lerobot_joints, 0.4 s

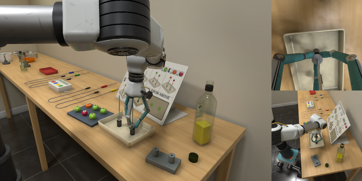R joints 94 23 -114 83 -80 69 69, 522 -26 47, -6 1 -100, -98 21 6, 11, tips 0 -12 198, 10 6 198, -11 6 198. Torso joints 427. Camera 288 -672 474, 33 87 -36, 93 -36 0
{"j1.pos": 94.1, "j2.pos": 23.2, "j3.pos": -114.2, "j4.pos": 82.9, "j5.pos": -80.2, "j6.pos": 69.2, "j7.pos": 68.7, "grip.pos": 7, "thumb_x.pos": 0.0, "thumb_y.pos": -11.7, "thumb_z.pos": 198.0, "index_x.pos": 10.1, "index_y.pos": 6.4, "index_z.pos": 198.3, "middle_x.pos": -11.0, "middle_y.pos": 6.4, "middle_z.pos": 198.2, "t1.pos": 426.9}

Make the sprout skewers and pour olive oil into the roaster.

{"j1.pos": 93.9, "j2.pos": 23.1, "j3.pos": -114.2, "j4.pos": 82.9, "j5.pos": -80.3, "j6.pos": 69.0, "j7.pos": 68.7, "grip.pos": 11, "thumb_x.pos": 0.0, "thumb_y.pos": -17.2, "thumb_z.pos": 198.0, "index_x.pos": 15.2, "index_y.pos": 9.0, "index_z.pos": 198.5, "middle_x.pos": -15.6, "middle_y.pos": 8.9, "middle_z.pos": 198.3, "t1.pos": 426.9}
